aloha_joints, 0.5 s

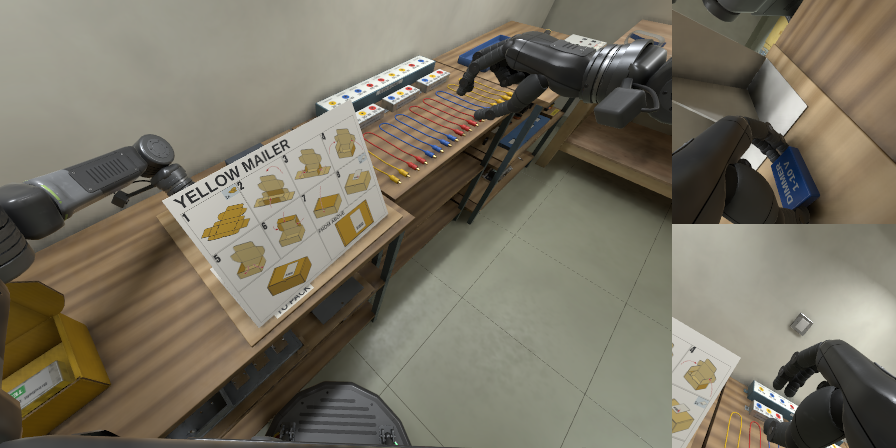R joints 66 66 -42 115 84 -44 7, 503 -202 1182, 44 37 -82, 63 52 58, 30, tips 15 25 125, 24 69 125, 6 70 125, -10 40 66, -21 39 59. L joints 75 46 -92 59 126 -87 -138, 476 303 845, 16 -20 -97, 75 66 -1, 56, tips 16 -13 124, 24 -84 125, 6 -83 125, -10 -40 63, -21 -39 57. Torso joints 318. Base. Head 2 50. Camera 79 2 1402, 62 2 -79, 3 -100 0
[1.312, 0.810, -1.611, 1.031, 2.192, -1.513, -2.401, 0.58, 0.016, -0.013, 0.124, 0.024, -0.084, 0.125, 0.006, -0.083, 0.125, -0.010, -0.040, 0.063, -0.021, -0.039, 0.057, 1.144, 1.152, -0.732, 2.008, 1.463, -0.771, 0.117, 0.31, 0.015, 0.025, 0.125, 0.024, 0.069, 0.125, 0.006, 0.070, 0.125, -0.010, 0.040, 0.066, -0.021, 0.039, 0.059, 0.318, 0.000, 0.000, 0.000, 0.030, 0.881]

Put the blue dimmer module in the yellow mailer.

[1.357, 0.845, -1.591, 1.091, 2.183, -1.543, -2.345, 0.42, 0.016, -0.024, 0.123, 0.023, -0.076, 0.125, 0.006, -0.074, 0.124, -0.009, -0.040, 0.059, -0.021, -0.039, 0.053, 1.144, 1.153, -0.731, 2.009, 1.464, -0.771, 0.117, 0.31, 0.015, 0.025, 0.125, 0.024, 0.069, 0.126, 0.006, 0.070, 0.125, -0.010, 0.041, 0.066, -0.021, 0.039, 0.059, 0.318, 0.000, 0.000, 0.000, 0.030, 0.880]
